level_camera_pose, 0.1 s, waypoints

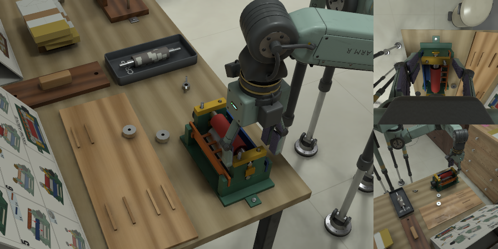R 124 624 549, 1 100 -1, -90 1 -44, 76. Camera 1514, 2 72 70, 100 -2 0
R531656387501600499410501456076

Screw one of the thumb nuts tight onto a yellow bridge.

R531651387500600500410500456076
